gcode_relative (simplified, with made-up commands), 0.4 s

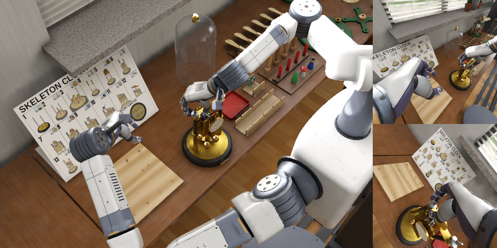R 490 69 258, 0 1 -100, 88 48 1, 29, tips 14 25 124, 24 68 125, 6 69 125, -10 40 63, -22 39 57. L 504 295 364, -24 -52 -82, -91 42 0, 21, tips 16 -22 124, 15 -72 126, 6 -43 74, -10 -40 66, -22 -39 59. Base. Camera -87 645 1322, 43 -40 -81, -70 -71 -2

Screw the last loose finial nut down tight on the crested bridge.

T1 G91 G1 X0.0 Y0.0 Z3.5 A0.0 B0.0 C0.0 S32.5
T1 M100 (thumb) 1.5 -2.0 0.0
T1 M100 (index) -0.1 2.7 0.3
T1 M100 (middle) -0.2 2.0 0.0
T1 M100 (ring) 0.1 0.6 2.0
T1 M100 (little) -0.3 -0.3 1.3
